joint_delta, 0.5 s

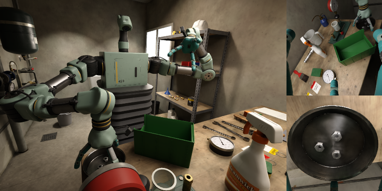R joints 66 45 -70 112 -147 122 -117, 455 -219 935, 0 0 -100, 74 -67 0, 142, tips 0 -94 139, 80 46 140, -80 46 140. L joints 71 58 -4 139 -110 110 -91, 362 204 1314, 58 -65 -48, -73 -68 3, 142, tips 0 82 147, 71 -41 147, -71 -41 147. Torso joints 417. Camera 857 -271 1317, -85 43 -30, 44 90 3

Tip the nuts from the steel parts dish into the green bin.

R494499501499496497501500t500507505i493496505m507496505
